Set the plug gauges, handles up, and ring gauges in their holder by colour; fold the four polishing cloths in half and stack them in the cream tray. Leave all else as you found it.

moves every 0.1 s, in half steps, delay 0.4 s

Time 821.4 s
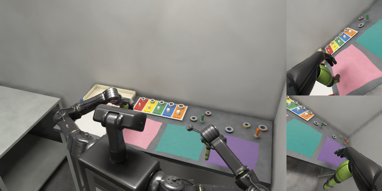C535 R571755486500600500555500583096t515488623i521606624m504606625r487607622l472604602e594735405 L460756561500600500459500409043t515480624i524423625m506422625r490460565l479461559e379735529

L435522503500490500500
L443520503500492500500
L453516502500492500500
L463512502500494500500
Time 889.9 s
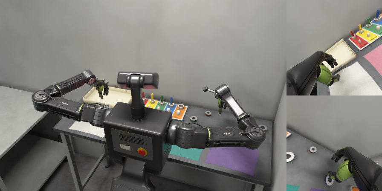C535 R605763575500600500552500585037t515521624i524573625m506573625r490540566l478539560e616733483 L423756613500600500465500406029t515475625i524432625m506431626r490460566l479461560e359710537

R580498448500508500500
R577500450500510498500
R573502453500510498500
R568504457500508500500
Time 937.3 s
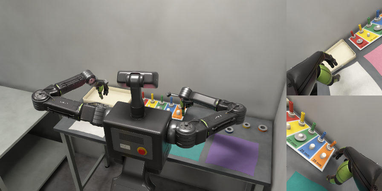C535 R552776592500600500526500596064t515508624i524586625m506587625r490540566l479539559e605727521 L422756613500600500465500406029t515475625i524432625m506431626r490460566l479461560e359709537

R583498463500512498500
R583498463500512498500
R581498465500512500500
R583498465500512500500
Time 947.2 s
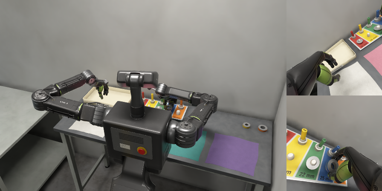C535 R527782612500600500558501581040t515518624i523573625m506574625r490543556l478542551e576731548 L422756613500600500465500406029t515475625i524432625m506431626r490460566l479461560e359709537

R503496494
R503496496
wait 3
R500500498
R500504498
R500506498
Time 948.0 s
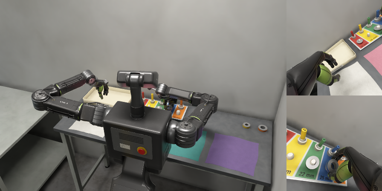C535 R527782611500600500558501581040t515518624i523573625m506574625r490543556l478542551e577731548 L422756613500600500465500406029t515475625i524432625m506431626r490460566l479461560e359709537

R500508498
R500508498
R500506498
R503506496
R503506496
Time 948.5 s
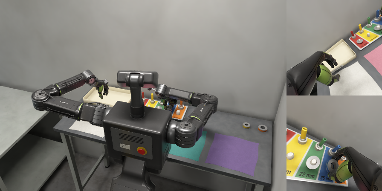C535 R527783612500600500558501581040t515518624i523573625m506574625r490543556l478542551e576732548 L422756613500600500465500406029t515475625i524432625m506431626r490460566l479461560e359709537

R502506498
R500506498
R500506498
R500506498
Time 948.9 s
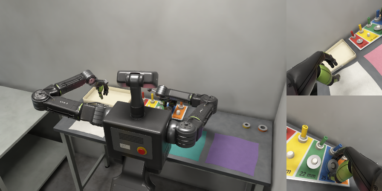C535 R527786611500600500558501581040t515518624i523573625m506574625r490543556l478542551e576733548 L422756613500600500465500406029t515475625i524432625m506431626r490460566l479461560e359709537

R501508496
R501508496
R502506498
R502506498
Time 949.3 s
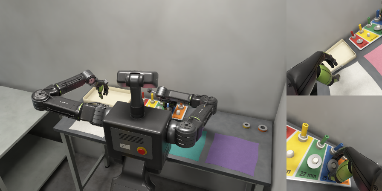C535 R527787612500600500558501581040t515518624i523573625m506574625r490543556l478542551e576734548 L422756613500600500465500406029t515475625i524432625m506431626r490460566l479461560e359709537

R500496498
hold
R502498498
hold
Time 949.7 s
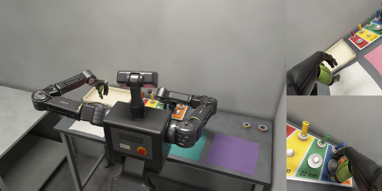C535 R527789612500600500558500581040t515518624i523573625m506573625r490543556l478542551e576735547 L422756613500600500465500406029t515475625i524432625m506431626r490460566l479461560e359709537

hold
hold
Rt500519496i500491498m500491497
Rt500508499i500496500m500496499
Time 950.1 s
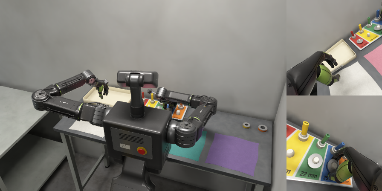C535 R527789612500600500558501581040t515518624i523573625m506573625r490543556l478542551e576735547 L422756613500600500465500406029t515475625i524432625m506431626r490460566l479461560e359709537

Rt500499500i500501500m500501500
Rt500497500i499503500m500503500
Rt500496500i499505500m500505500
hold
Rr500499501l500499501
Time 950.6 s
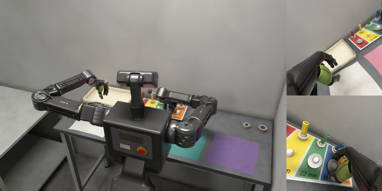C535 R527789612500600500558501581041t514518624i524573625m506574625r490543556l478542551e576735547 L422756613500600500465500406029t515475625i524432625m506431626r490460566l479461560e359709537

Ri501501500r500499502l500500503
Rt501500500r500498506l500499503
Rr500499504l501498506
Ri500501500r500497504
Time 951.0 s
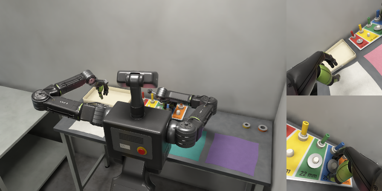C535 R527789612500600500558501581049t514514624i523578625m506578625r490543556l478542551e576735547 L422756613500600500465500406029t515475625i524432625m506431626r490460566l479461560e359709537

Rm500501500r500498504l500500503
Rl500500502
Rt500501500
R500490498r500501501
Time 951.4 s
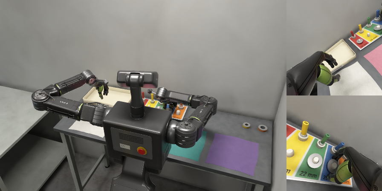C535 R527789612500600500558501581051t515513624i524579625m506579625r490541561l478540555e576735547 L422756613500600500465500406029t515475625i524432625m506431626r490460566l479461560e359709537

R501478496r500501501
R501464496r500501501
R503454496
R514452486
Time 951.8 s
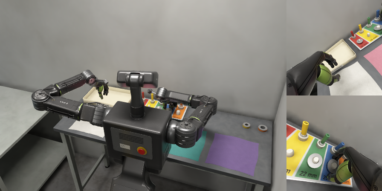C535 R527789612500600500558501581051t515513624i524580625m506580625r490539565l478539559e576734547 L422756613500600500465500406029t515475625i524432625m506431626r490460566l479461560e359709537

R527458474
R545472459
R560486445500500498500
R572492447
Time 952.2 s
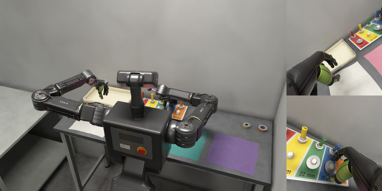C535 R527781611500600500558500581051t515514624i524580625m506580625r490540566l478539559e578730547 L422756613500600500465500406029t515475625i524432625m506431626r490460566l479461560e359709537

R579494454
R583498465
R586498472
R587498474
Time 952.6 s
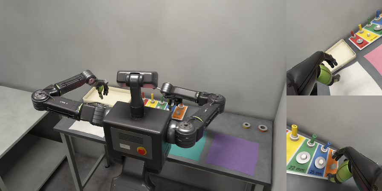C535 R536776603500600500558500581051t515514624i524580625m506580625r490540566l478539559e587728541 L422756613500600500465500406029t515475625i524432625m506431626r490460566l479461560e359709537

R589498476
R589498476
R589498476t500496500i500504500m500503500
R591498479
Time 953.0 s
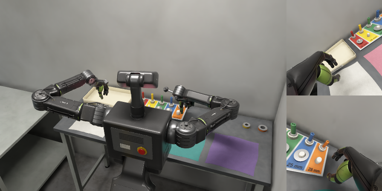C535 R554776595500600500558500581051t515514624i524580625m506580625r490540566l478539559e600727528 L422756613500600500465500406029t515475625i524432625m506431626r490460566l479461560e359709537

R591498479m500503500
R589498478
R589498478
R591498479
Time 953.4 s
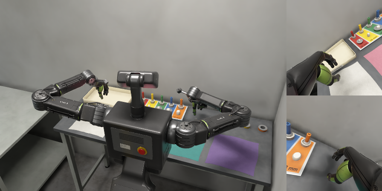C535 R575776590500600500558500581054t515512624i524582625m506582625r490540566l478539559e611726509 L422756613500600500465500406029t515475625i524432625m506431626r490460566l479461560e359709537

R591498479
R589498478
R587498478
R589498478
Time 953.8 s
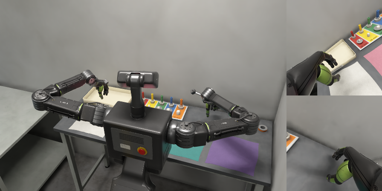C535 R592776587500600500558500581058t515510624i524584625m506583625r490540566l478539559e614726498 L422756613500600500465500406029t515475625i524432625m506431626r490460566l479461560e359709537

R589498478
R589498478
R586498480
R576506480
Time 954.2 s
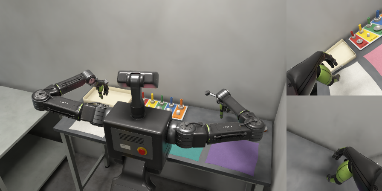C535 R612776582500600500558500581058t515510624i524584625m506584625r490540566l478539559e616725488 L423756613500600500465500406029t515475625i524432625m506431626r490460566l479461560e359709537

R564516480
R545526483
R529532487
R516528488
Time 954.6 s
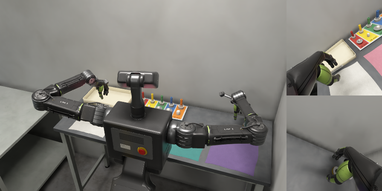C535 R633776578500600500558501581058t515510624i524584625m506584625r490540566l478539559e616725481 L423756613500600500465500406029t515475625i524432625m506431626r490460566l479461560e359709537

R510522491
R505512495
R503506496
hold
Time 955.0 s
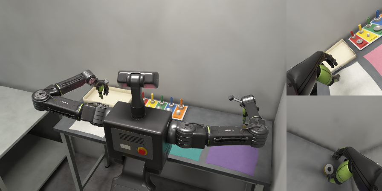C535 R642781575500600500558500581058t515510624i524584625m506584625r490540566l478539559e616726480 L423756613500600500465500406029t515475625i524432625m506431626r490460566l479461560e359709537

hold
hold
hold
hold
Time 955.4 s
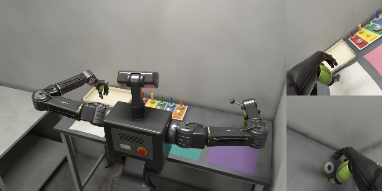C535 R644785574500600500558500581058t515510624i524584625m506584625r490540566l478539559e616727479 L423756613500600500465500406029t515475625i524432625m506431626r490460566l479461560e359709537

R498498500
hold
R498498500
R498498500
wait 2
R498500498
R498504498
R500508498
R500510498
R500510498
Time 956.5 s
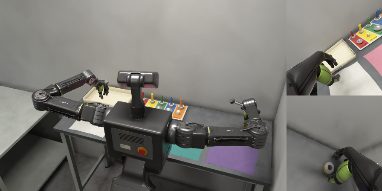C535 R644785574500600500558500581058t515510624i524584625m506584625r490540566l478539559e616727479 L423756613500600500465500406029t515475625i524432625m506431626r490460566l479461560e359709537

R500508498
R498508498502500498500
R498510498
R498510498500500500500
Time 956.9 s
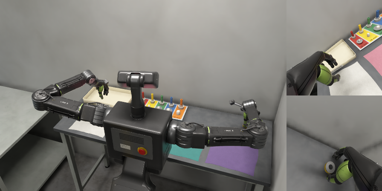C535 R644788574500600500558500581058t515510624i524584625m506584625r490540566l478539559e616728479 L423756613500600500465500406029t515475625i524432625m506431626r490460566l479461560e359709537

R500508498
R500508500
R500508500
hold
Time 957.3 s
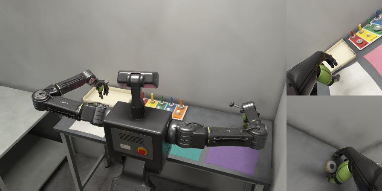C535 R644790573500600501558499581058t515510624i524584625m506584625r490540566l478539559e616728479 L423756613500600500465500406029t515475625i524432625m506431626r490460566l479461560e359709537

R498500498
hold
hold
hold
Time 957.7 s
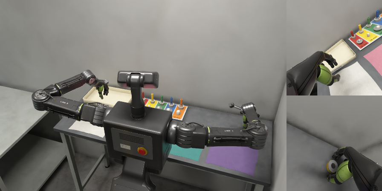C535 R644792574500600500558500581058t515510624i524584625m506584625r490540566l478539559e616729480 L423756613500600500465500406029t515475625i524432625m506431626r490460566l479461560e359709537

Rt500506500i500495500m500495500
hold
Ri500495500m500495500
Rt500504500i500495500m500495500
Rt500504500i500495500m500495500
Rt500504500i500495500m500495500
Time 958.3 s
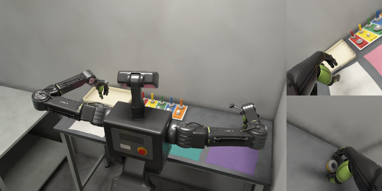C535 R644792573500600500558500581053t515513624i524581625m506581625r490540566l478539559e616729480 L423756613500600500465500406029t515475625i524432625m506431626r490460566l479461560e359709537

Rt500504500i500495500m500495500
Rt500504500i500495500m500495500
Rt500499500i500495500m500495500
Rt500504499i500498499m500499499
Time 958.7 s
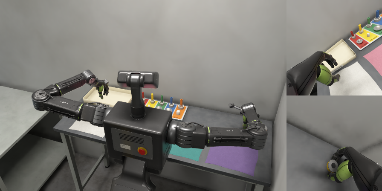C535 R644792573500600500558500581041t515518624i524575625m506575625r490540566l478539559e616729480 L423756613500600500465500406029t515475625i524432625m506431626r490460566l479461560e359709537

Rt501514497i499495498m500496498r500500498l501500498
Rt502523495i499492498m500493497r500500497
Rt502522494i499490498m500491497r500500497l501500497
Rt502521495i499489498m500490497r500500497
Ri498488498r500500497l501500498
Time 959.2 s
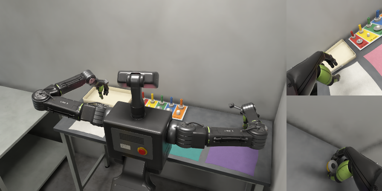C535 R644792573500600500558500581037t515519624i524571625m506571625r490540566l478539559e616729480 L423756613500600500465500406029t515475625i524432625m506431626r490460566l479461560e359709537

Rr500500497l500500498
Rr500500497l500500498
R500492500
R500480500r500501498l500501498
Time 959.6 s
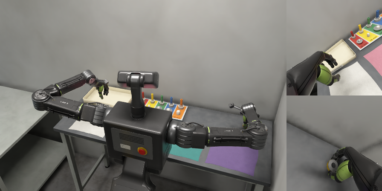C535 R644792573500600500558500581034t515522624i524571625m506571625r490540562l479539556e616729480 L423756613500600500465500406029t515475625i524432625m506431626r490460566l479461560e359709537

R498466500
R498452498
R490446500t501521495r500501498l500501499
R477448504500498500500
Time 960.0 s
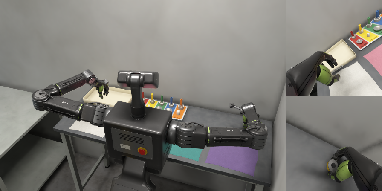C535 R644792573500600500558500581034t515522624i523571626m506570625r490540559l479539554e616729480 L423756613500600500465500406029t515475625i524432625m506431626r490460566l479461560e359709537

R456460511500494500500e502484502
R430480517500490500500r499502499l500501499
R414492520500488500500
R409496521500488500500
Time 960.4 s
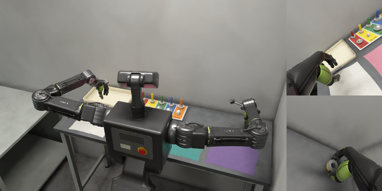C535 R643783574500600500558499581034t515522624i523571626m506570625r490541557l478541552e616727478 L423756613500600500465500406029t515475625i524432625m506431626r490460566l479461560e359709537

R409496521500488500500
R409496521500486502500
R409496521500486502500
R409496521500488500500
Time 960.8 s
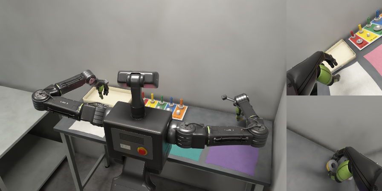C535 R627778577501600500552499585034t515522624i523571626m506570625r490543556l478542551e616725480 L423756613500600500465500406029t515475625i524432625m506431626r490460566l479461560e359709537

R407498521500488500500
R409496521500488502500
R409496521500488502500e491496551
R409496521500488500500
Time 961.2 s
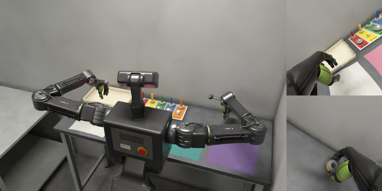C535 R610778582500600501544499590034t515522624i523571626m506570625r490543556l478542551e616726485 L423756613500600500465500406029t515475625i524432625m506431626r490460566l479461560e359709537

R409496521500486500500
R410496519500486502500
R410496519500488502500
R409496521500488500500
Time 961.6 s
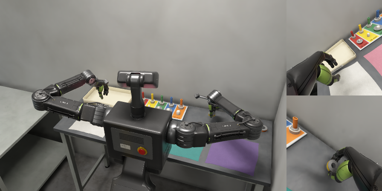C535 R587778587500600500535500594034t515522624i523571626m506570625r490543556l478542551e614726498 L423756613500600500465500406029t515475625i524432625m506431626r490460566l479461560e359708537

R411496524500488500500
R413496526500486500500
R414496528500486500500
R414496530502484500500
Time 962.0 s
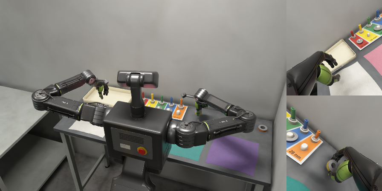C535 R567777592500600500526500597034t515522624i523571626m506570625r490543556l478542551e610728511 L422756613500600500465500406029t515475625i524432625m506431626r490460566l479461560e359708537

R414498530502484500500
R414498528500486500500
R416496529500486500500
R416496531502486502500
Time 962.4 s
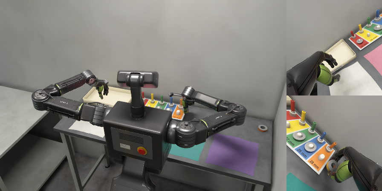C535 R548777599500600500516500599034t515522624i523571626m506570625r490543556l478542551e601729525 L422756613500600500465500406029t515475625i524432625m506431626r490460566l479461560e359708537

R414498530502484502500
R414498528500484500500
R416496531502486500500
R416496531502486500500
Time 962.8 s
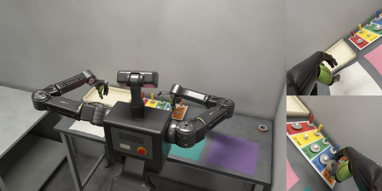C535 R529777606500600500504500600034t515522624i523571626m506570625r490543556l478542551e590729538 L422756613500600500465500406029t515475625i524432625m506431626r490460566l479461560e359708537

R423498534502488500500
R435498540502492500500
R453500539
R468506533
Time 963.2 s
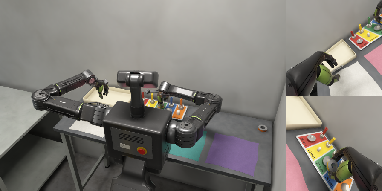C535 R510777613500600500493500600034t515522624i523571626m506571625r490543556l478542551e575729549 L422756613500600500465500406029t515475625i524432625m506431626r490460566l479461560e359708537

R482510521
R495514507
R500512500
R502508498
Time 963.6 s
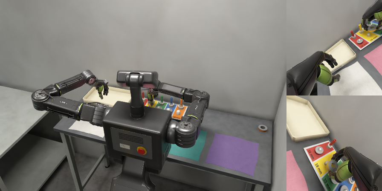C535 R497778622500600500488500599034t515522624i523571626m506571625r490543556l478542551e563729554 L422756613500600500465500406029t515475625i524432625m506431626r490460566l479461560e359708537

Rt503521495i499488497
R501498496500498500500
hold
R502498498
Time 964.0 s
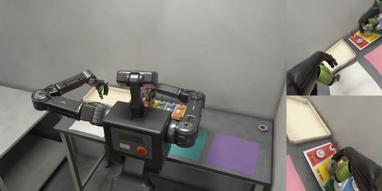C535 R495781624500600500488500599034t515522624i523571626m506570625r490543556l478542551e561731555 L422756613500600500465500406029t515475625i524432625m506431626r490460566l479461560e359708537

hold
R503498496
R503502494
R503506494
